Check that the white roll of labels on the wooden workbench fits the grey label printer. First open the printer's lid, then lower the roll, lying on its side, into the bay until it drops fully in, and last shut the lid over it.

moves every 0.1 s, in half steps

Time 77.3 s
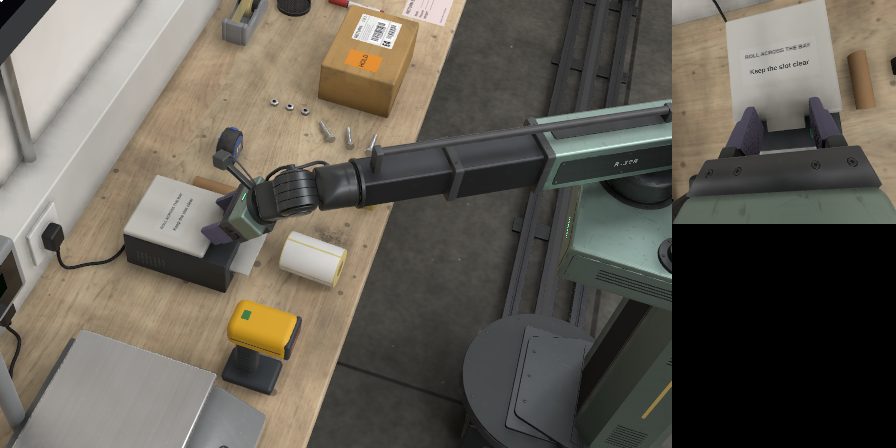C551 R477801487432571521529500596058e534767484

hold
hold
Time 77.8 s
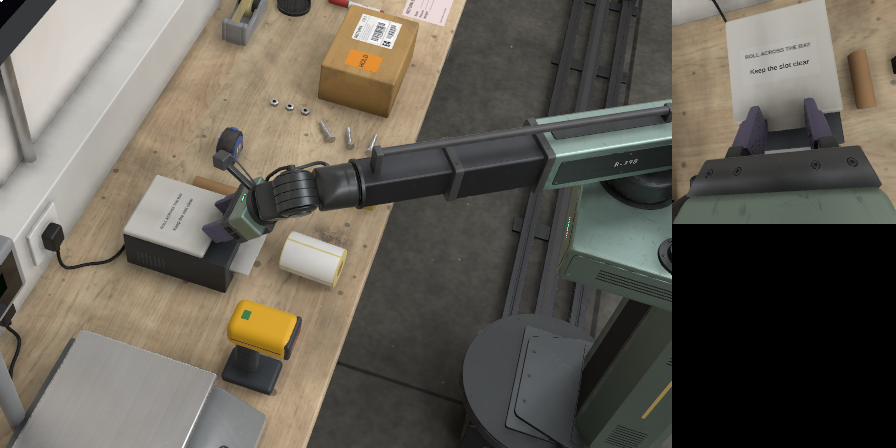C551 R477801487432571521530500596048e534767484

R500494500501500504500
R500490500503500508500
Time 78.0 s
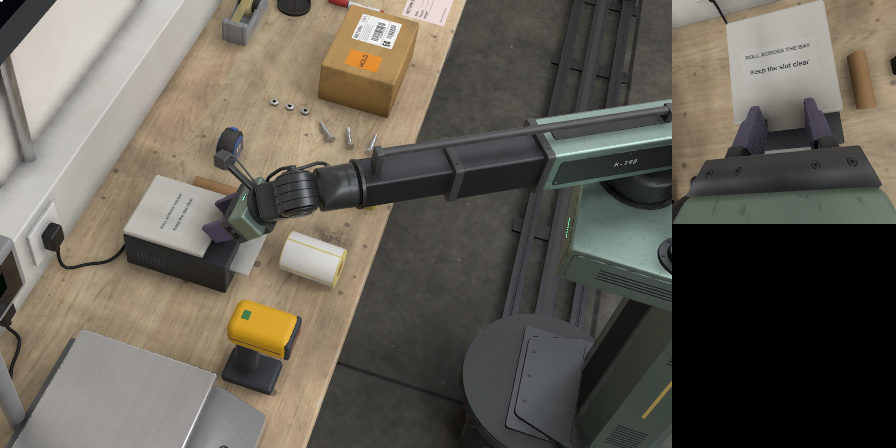C551 R477800487431569521530500595048e535767484

R500480500504500514500
R498472501506498520500
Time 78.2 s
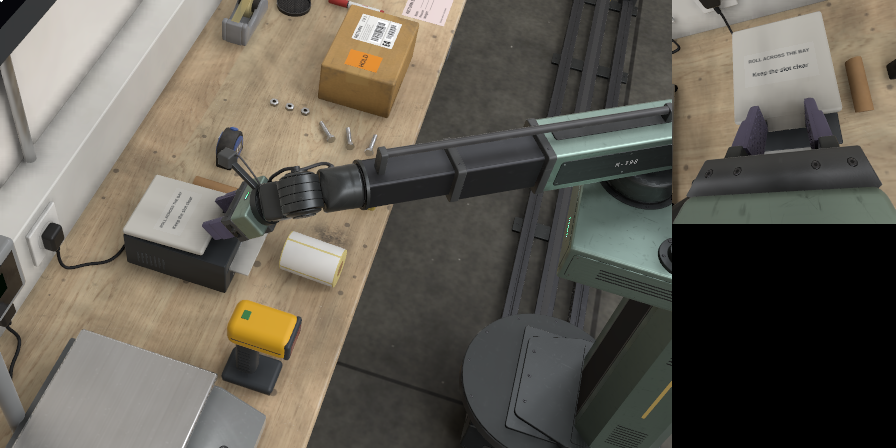C551 R477798487427565523530500595048e536767484

R498468501508498523500
R497462502509498528500
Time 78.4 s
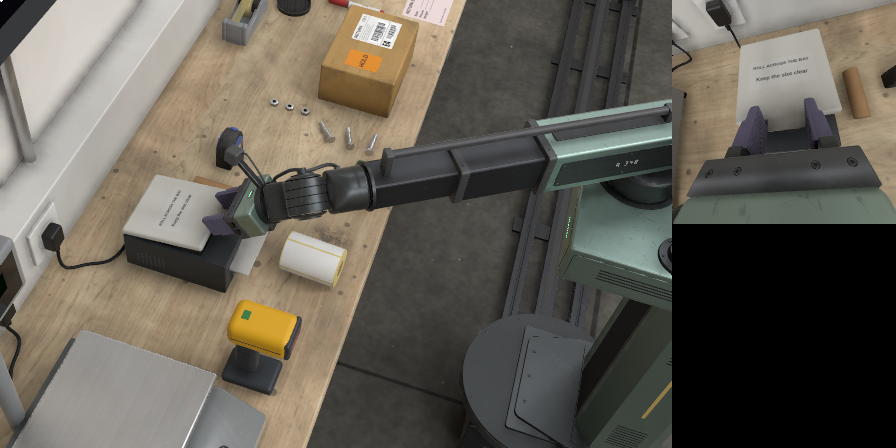C551 R477794487422557524530500595048e538767483

R492458503509498528500
R491456504510498527500
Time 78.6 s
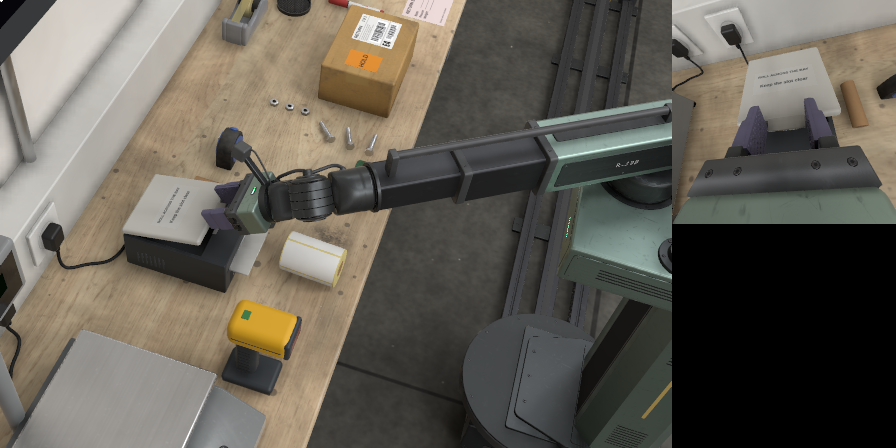C551 R476790488416548526530501595048e540767483

R486454504511500528500
R483452507510498529500
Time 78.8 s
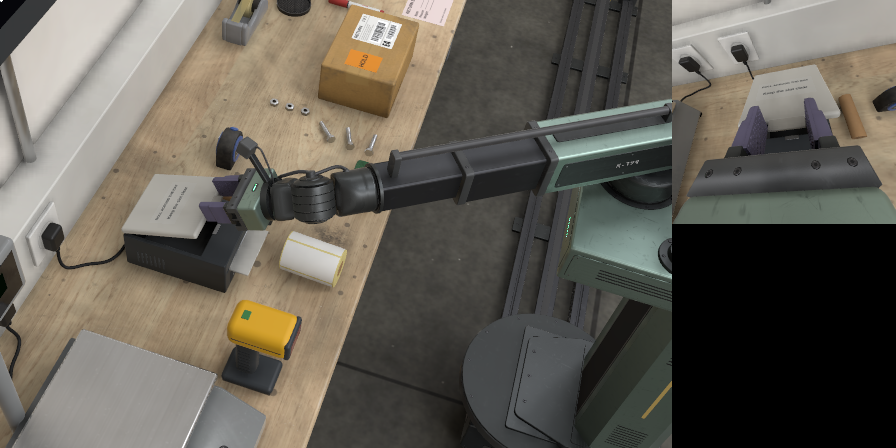C551 R475786488413541528530500595048e541767482

R478452507510498529500
R474450508510500529500
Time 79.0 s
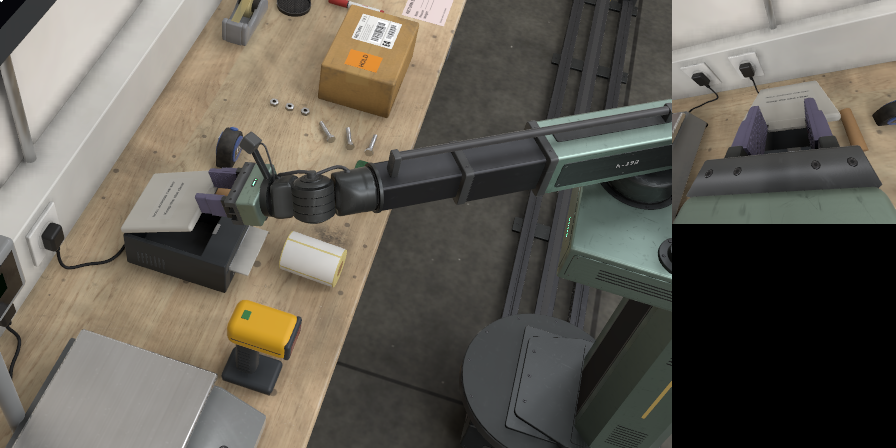C551 R472780489409528529530500595048e541767483

R466450510510500529500
R460448512510498529500
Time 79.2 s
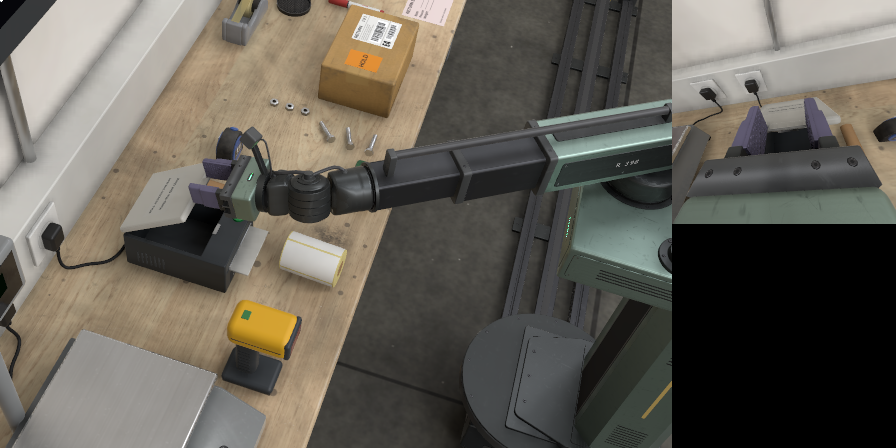C551 R469775490406518529530500595048e539767483

R452450515509498528500
R446454516508500526500
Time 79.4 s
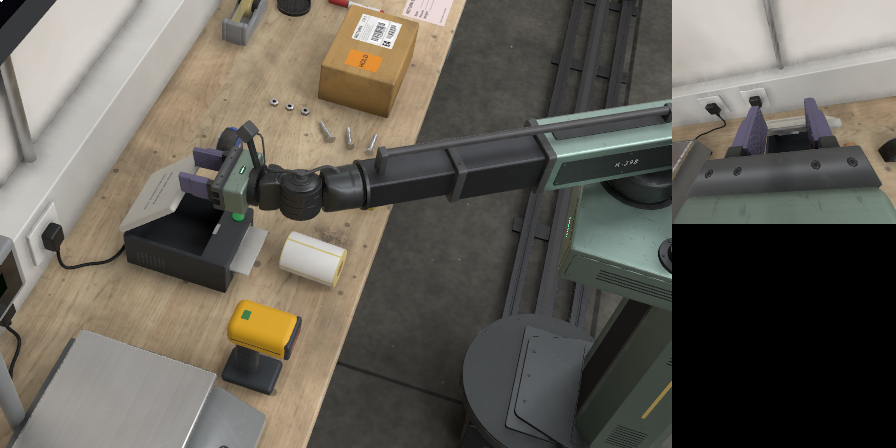C551 R464770491405507530530500596048e536767484

R440460518508500523500
R437466520506498520500
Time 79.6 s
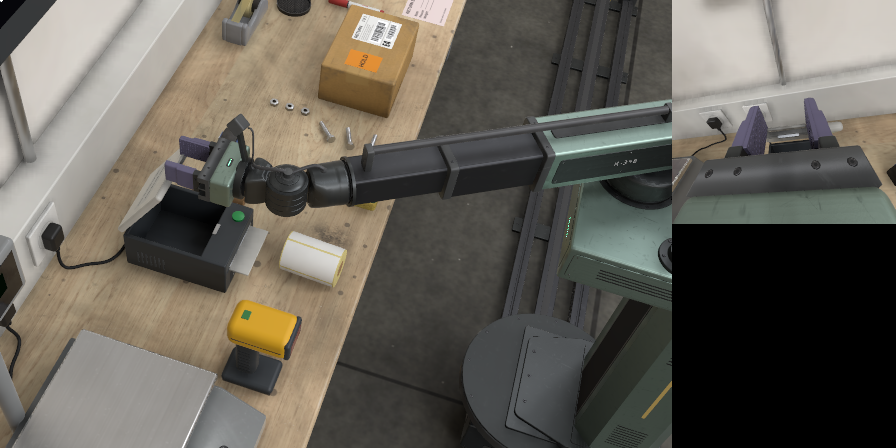C551 R458766493404499529529500596048e530767485

R435474521504500517500
R432480521503500512500
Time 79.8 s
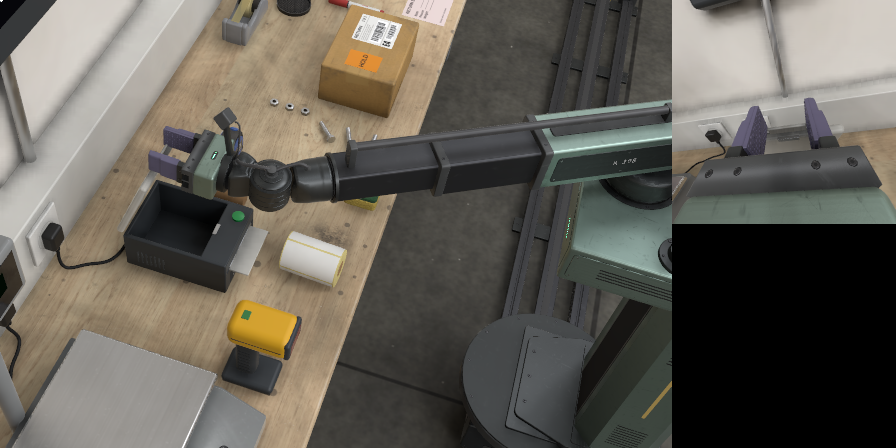C551 R451763495405493530530500595048e524767486

R435488521503500508500
R439496521
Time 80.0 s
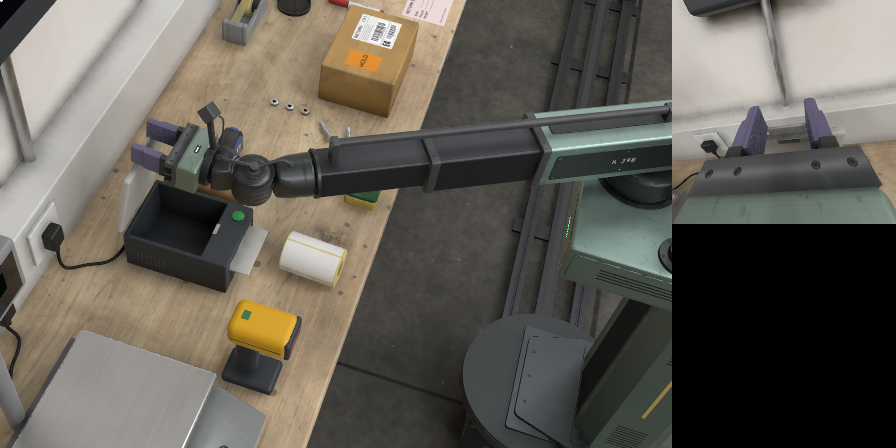C551 R445762497405490529529500596048e517767488

R447500518
R452504515
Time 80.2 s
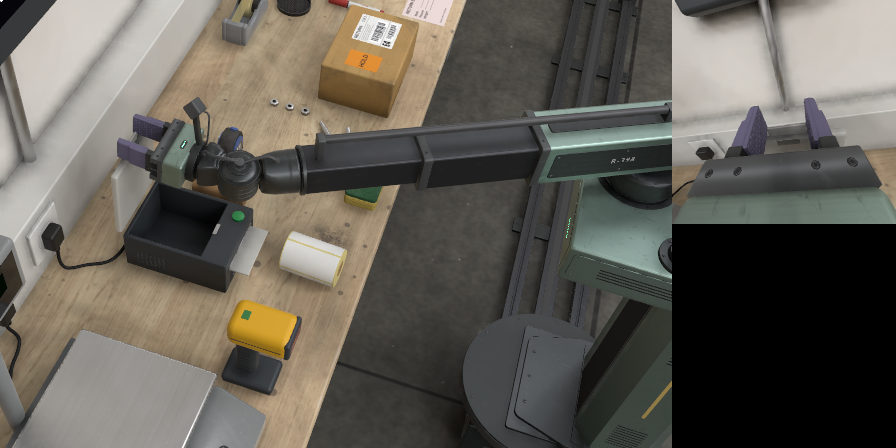C551 R439762499405490529529500596048e511767490

R463506513499500498500
R471506510499500498500
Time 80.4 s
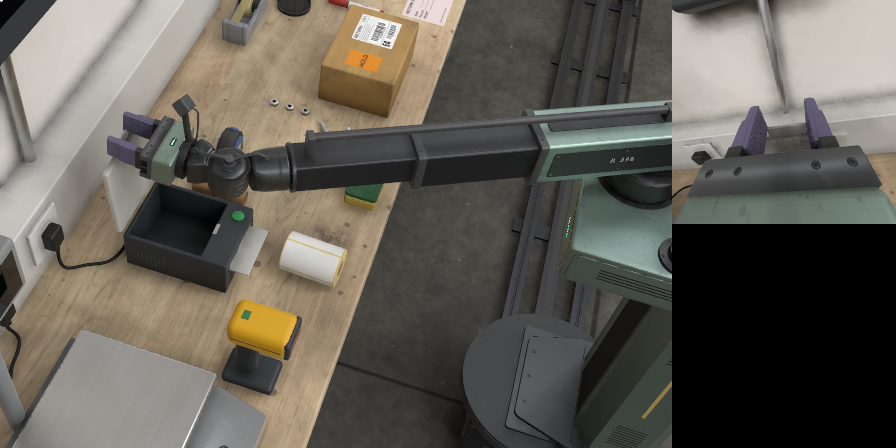C551 R436762500405491529529500596048e507767491

R481506508499500498500
R486504504499500498514
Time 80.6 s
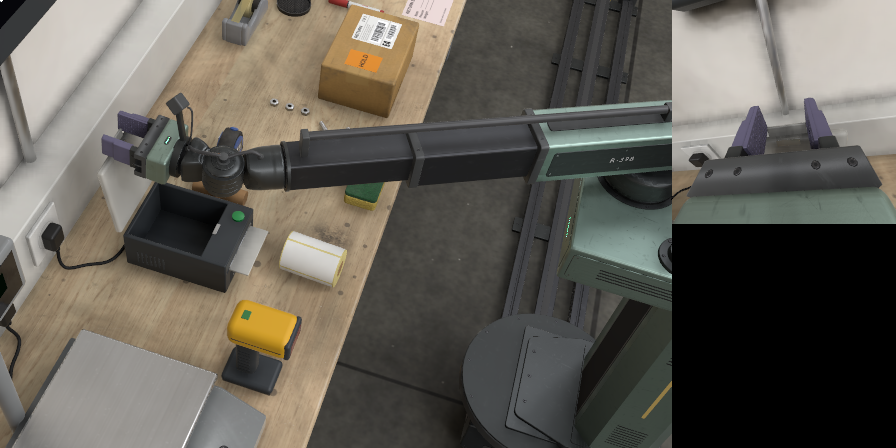C551 R434762501405492529529500596048e505767491

R492504503
hold
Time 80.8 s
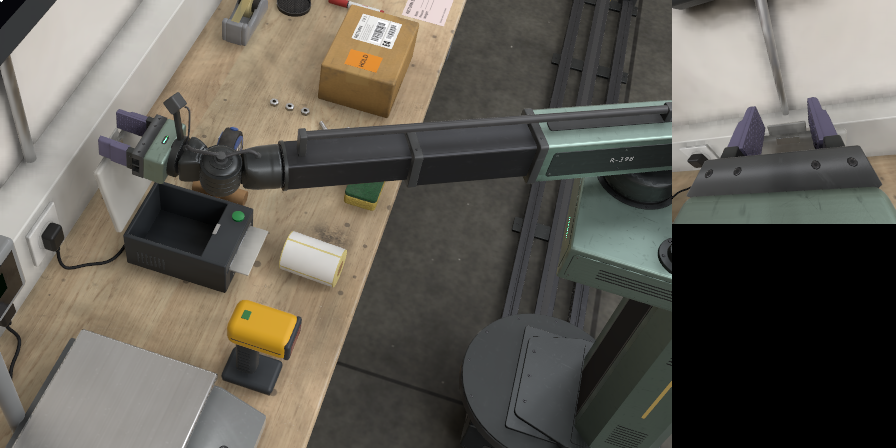C551 R433763501405492529529500596061e504767491

hold
hold
hold
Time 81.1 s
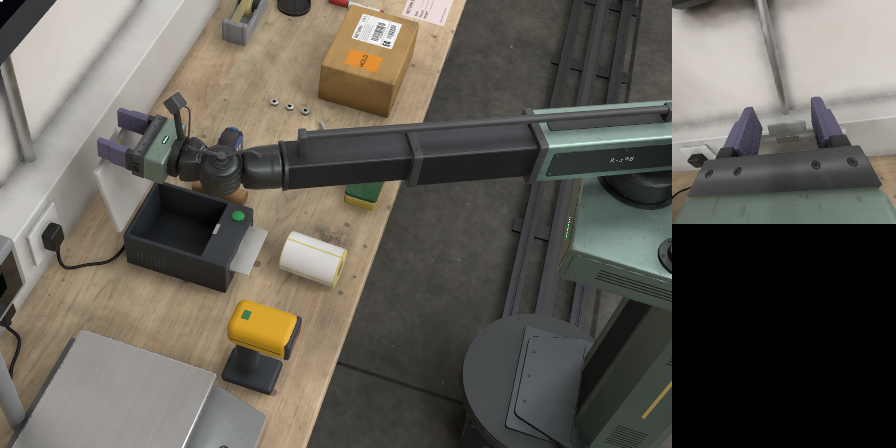C551 R433763501405492529529500596062e504767492

R525498491501500502503
R552496485501500502509
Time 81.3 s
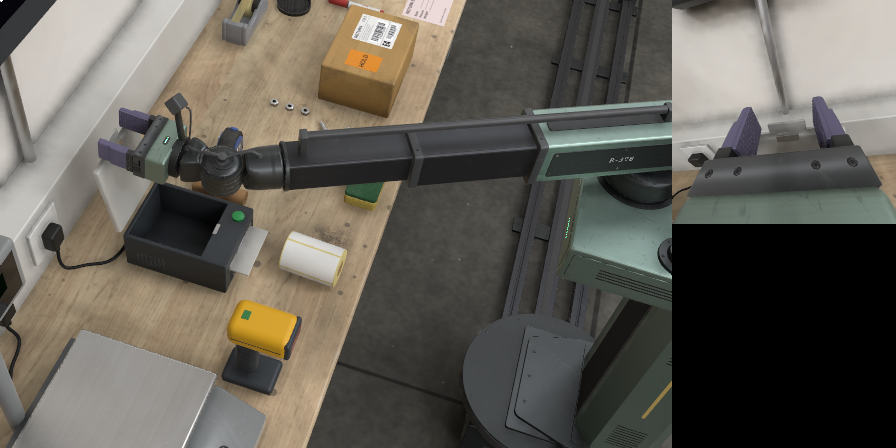C551 R435763500405492529529500596065e506767491

R575506501496502498500
R585520528489506491504
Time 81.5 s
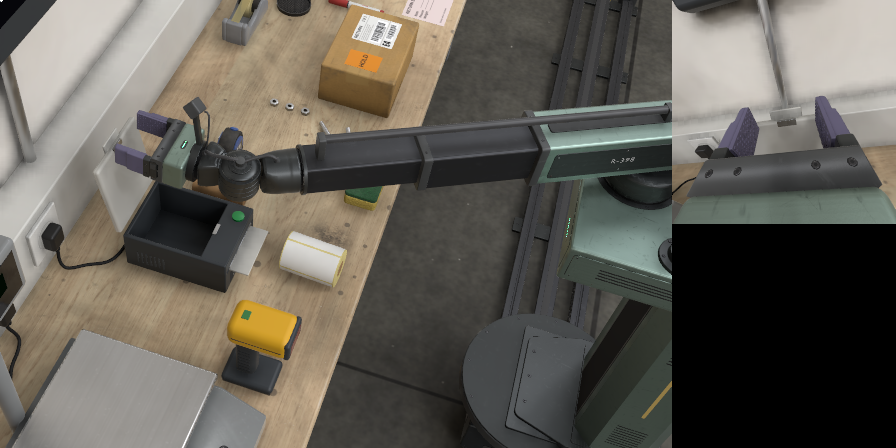C551 R443763500405493530530501595071e514767490

R591536540482506483500
R590550542476504478504
